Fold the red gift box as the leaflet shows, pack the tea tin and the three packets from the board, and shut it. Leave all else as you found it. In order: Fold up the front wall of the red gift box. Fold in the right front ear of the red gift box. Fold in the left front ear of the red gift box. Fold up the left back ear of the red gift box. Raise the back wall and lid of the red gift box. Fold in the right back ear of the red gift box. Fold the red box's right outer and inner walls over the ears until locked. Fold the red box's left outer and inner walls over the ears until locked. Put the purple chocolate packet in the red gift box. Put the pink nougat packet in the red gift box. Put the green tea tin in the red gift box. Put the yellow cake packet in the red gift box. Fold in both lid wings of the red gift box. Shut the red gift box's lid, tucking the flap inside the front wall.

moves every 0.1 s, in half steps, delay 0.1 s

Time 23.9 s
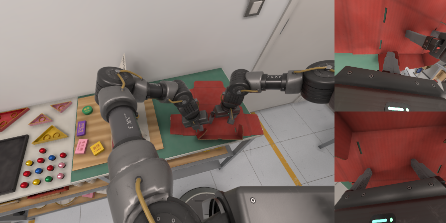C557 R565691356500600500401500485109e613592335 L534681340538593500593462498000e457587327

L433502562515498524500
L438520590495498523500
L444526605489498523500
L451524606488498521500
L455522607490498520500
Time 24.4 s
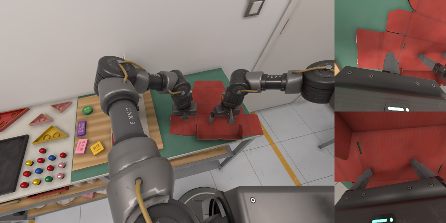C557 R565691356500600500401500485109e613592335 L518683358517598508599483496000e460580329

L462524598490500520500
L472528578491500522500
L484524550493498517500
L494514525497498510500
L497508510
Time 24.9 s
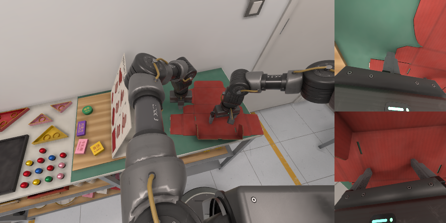C557 R565691356500600500401500485109e613592335 L511687376501600501600499498000e480583335

hold
hold
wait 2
L500506506
L499510509
L500510511
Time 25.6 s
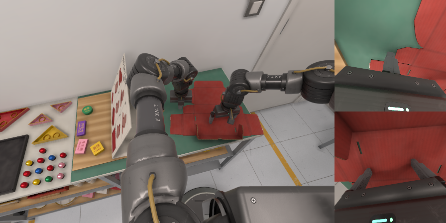C557 R565691356500600500401500485109e613592335 L510688377500600501600500498000e481583335

hold
L498506507
hold
hold
L498514505
L497522503
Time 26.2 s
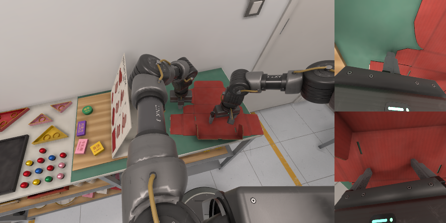C557 R565691356500600500401500485109e613592335 L510688377500600501600500498000e482584335

L499524504
L504518505
L512512504e509514501
L518508504
L518508504
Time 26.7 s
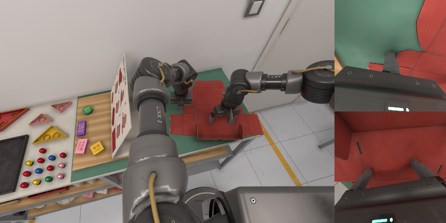C557 R565691356500600500401500485109e613592335 L511691377500600501600500499000e483587335

hold
L508502506
L506494504497500497500
L508486506497500491500
L510482505498500484500
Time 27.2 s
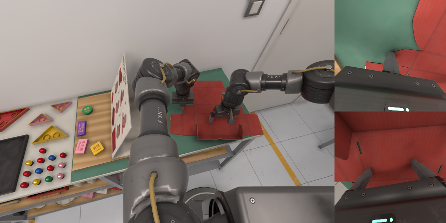C557 R565691356500600500401500485109e613592335 L513690377500600500600500499000e484587335

L513480506500500477500
L517478505500500475500
L523478505499502473500
L529482505499502473500
L537490504498502477500
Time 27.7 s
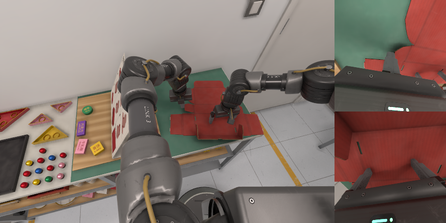C557 R565691356500600500401500485109e613592335 L515684377517599500599483499000e473584333

L546498505496496482500
L549502506489466487500
L549496506479434488500
L550498504470416487500
L553504505466408487500
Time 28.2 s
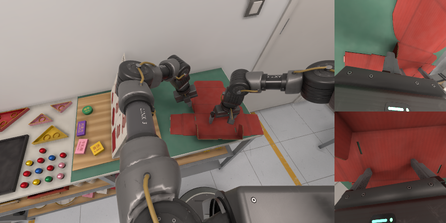C557 R565691356500600500401500485109e613592335 L525681377531595500592469523000e471587332

L553518505463406492500
L551532505461404499500e542540500
L541540507464406506500e552532503
L525540506467410514500
L511532507474426516500
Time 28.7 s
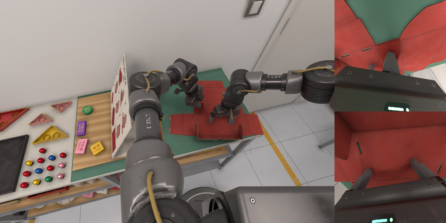C557 R565691356500600500401500485109e613592335 L538686376536593500541485590000e479597332

L504524505481446513500
L501514504491470505500
L499512504496490501540
L499506503499500503540
L494496502499502509540
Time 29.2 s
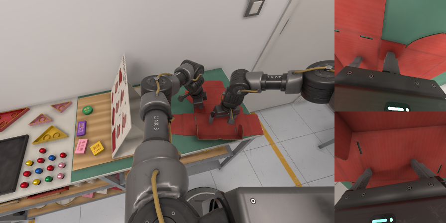C557 R565691356500600500401500485109e613592335 L540689377528596500501499600000e487600332

L482478498499502515540
L468462492499500522540
L456466490500500523540
L454482491500500523540
L465508491499500522540
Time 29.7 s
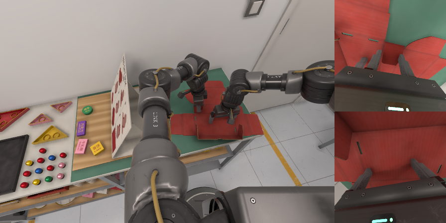C557 R565691356500600500401500485109e613592335 L534682374514599501501499600055e485594334

L481526494498500520540
L493526498
hold
hold
L499504504
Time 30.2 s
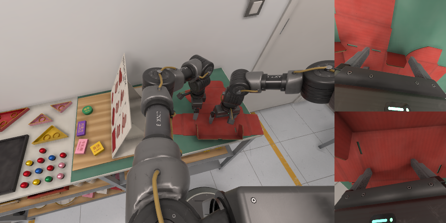C557 R565691356500600500401500485109e613592335 L529684372500600500501500600109e488594334

hold
hold
hold
L499506496
L500504487
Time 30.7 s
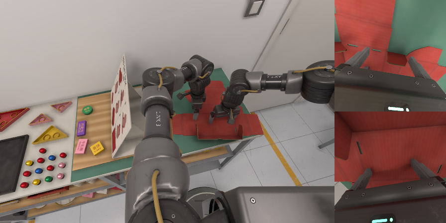C557 R565691356500600500401500485109e613592335 L529684372501600500501500600109e488594334

L500500487496500501500e494494500
L499492492492500501500e504480505
L500484489487502500500e509470507
L499478485485502501500e509466507
L497476480484500502500e508464506
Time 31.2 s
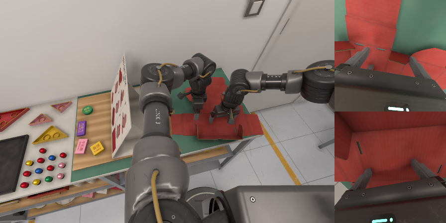C557 R565691356500600500401500485109e613592335 L530681368500600497502503600110e487591335

L497476473483500500500e505466507
L499480466483500500500e499468504
L497486461e491472505
L497494455e479476501
L496502453497500499500e473478501
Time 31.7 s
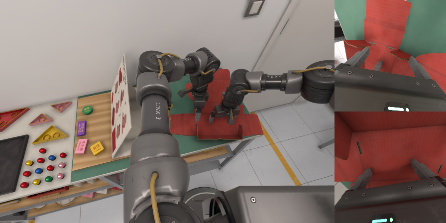C557 R565691356500600500401500485109e613592335 L530673361500599489501511599110e486582336

L497510448494500500500e480484498
L495518451487500500500
L497526455485502501500
L497534461485502501500
L496532478
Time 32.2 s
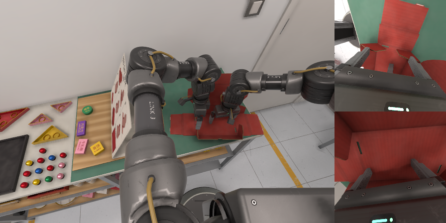C557 R565691356500600500401500485109e613593335 L529673349500599488501512599109e481578335

hold
hold
L497522503
hold
L497524503496500499500
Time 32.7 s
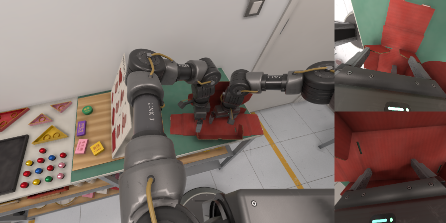C557 R565691356500600501401500485109e613593335 L529674347500599487502513599108e480579335

L498530505506500500500
L498534505508500499500
L498532505502500499500
L497532510498500501487
L497530516496500501500
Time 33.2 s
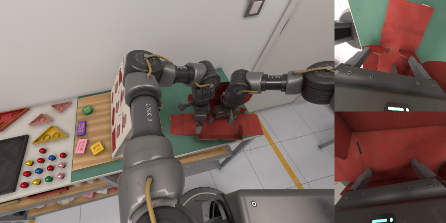C557 R565691356500600501401500485109e613593335 L529675346500600492501508600110e478580335

L498530520496500499478
L497530522
L498532518502500499487
L498532520504500501500
L496530514507500502491
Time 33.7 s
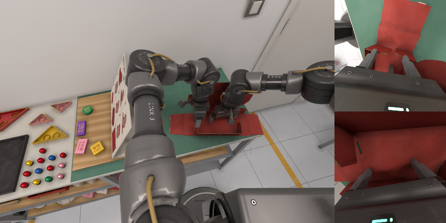C557 R565691356500600500401500485109e613593335 L530675350500599490502510599070e480580335

L497530516509500501500
L498528511508500499496
L498530511510500499500
L497530510508500499500
L496532508
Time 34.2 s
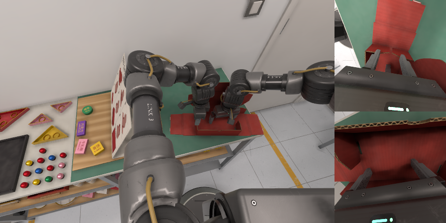C557 R565691356500600501401500485109e613593335 L530676352501600500501500600054e479580335

hold
hold
R504514501497498492460
R511492500500498494460
R546474503511496502460e580486510
R585460506524492515500
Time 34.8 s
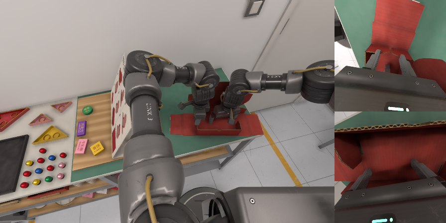C557 R566690356501600500401501485109e613592335 L530676352501600501501499600053e478580335

R613470507530490525460
R623482507530490530460 L498532505
R622494510528488531460
R617498518526486531460e693512415
R596502549523484530463e650514415
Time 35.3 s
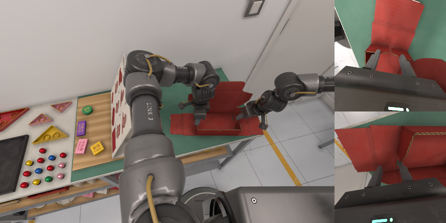C557 R593682357481595524404487475037e661590330 L530676352500600501501499600054e478580335

R564506586524484532500e592518436
R520512610520484533500
R476516606515484535500
R439516562503484537500
R424518512491486535500
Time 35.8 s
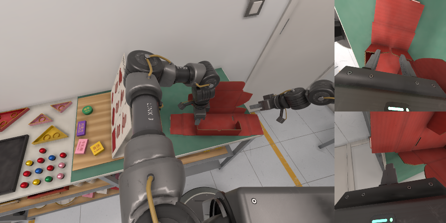C557 R605683375451580536415467458000e681596317 L530676352500600501501499600054e478580335

R441514478488492521500
R469510466489500504500
R488510453485504488500e500484506
R487510445481506481500
R478510449485506476500
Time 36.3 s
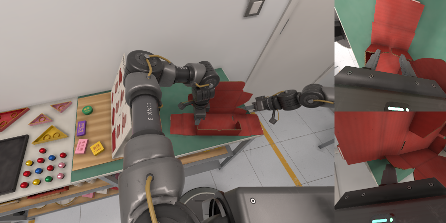C557 R594685370440575527422454458000e677601317 L530676352500600501501499600053e478580335

R467510454491508474500
R456508467494508470500
R449508476497508467500
R444508492501508468500
R443508505507508472500e393490544
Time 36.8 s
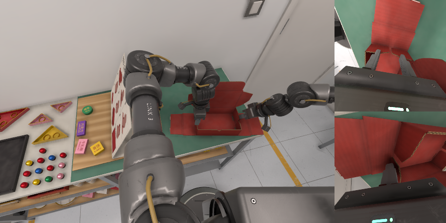C557 R586686358462589525410471467000e666597325 L530676352500600501501499600053e478580335

R448508521513508476500e398492536
R456506530519506481500
R467506533517504483500
R477504531515504488500
R486504526510504492500
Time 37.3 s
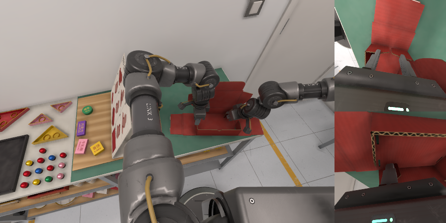C557 R574687361482591538405494471000e643596333 L530676352501600501501499600053e478580335

R495506517
hold
R505506502496500501500
R516504486486496509500
R532504470477492519500
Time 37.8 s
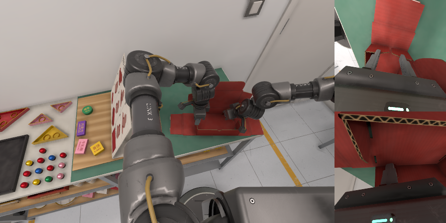C557 R573687364486590542404498472000e639597334 L530676352501600501501499600054e478580335

R550504474474492524500
R562502482479488524500e608492468
R573496491485474505500
R582490492491456482500
R588486492495448468500
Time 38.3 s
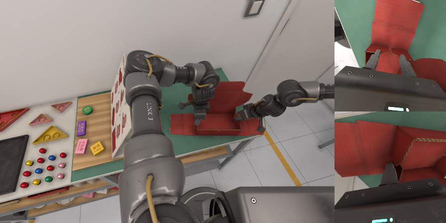C557 R586686357470592524409480463000e661594328 L530676352500600501501499600054e478580335

R591488493497444467500
R577494496501426474500e517452500
R561502498504406482500e516458498
R549504500504394488500e514466497
R545504501504394488500e508470499
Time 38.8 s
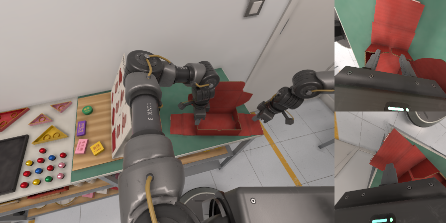C557 R606683354482598511445499416000e667582328 L530676352500600501501499600054e478580335

R544504504507392489500
R539508503505392490500e499490503
R534510505505392490500e498500501
R527514505506392487500e487506507
R518516504507392489500e477498512
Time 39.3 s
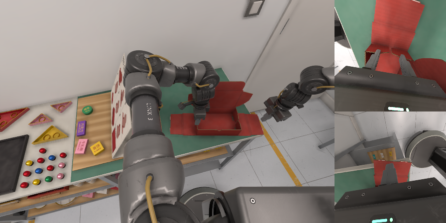C557 R616683353486599501527505404000e668577328 L530676352501600501501499600054e478580335

R513518506505392490500e478504510
R507516508505392490500e483516506
R503516508507400489500e476512511
R502514506506422492500e485506505
R499512504502452495500e492512503
